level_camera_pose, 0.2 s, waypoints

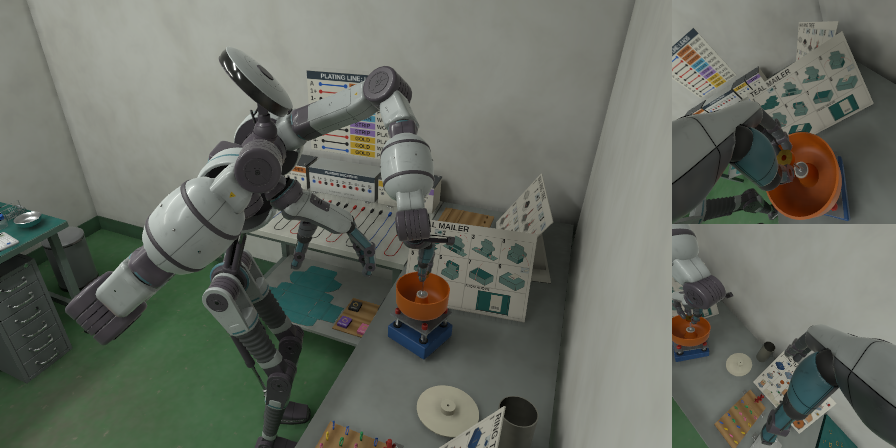R -28 553 788, 1 100 0, 99 -1 -10, 119, tips 21 -14 152, 30 130 154, 6 130 155. L 235 856 1165, 2 100 -2, -28 -2 -96, 23, tips 21 -35 153, 33 -79 154, 9 -79 154. Base. Camera 1127, -2 51 86, 100 3 0
R493638447501600500599499490119t500500500i500500500m500500500 L559714541502600498472498404023t500500500i500500500m500500500 B500500500

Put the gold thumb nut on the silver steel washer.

L559716541501600498472498404008t502483496i498511497m500506498
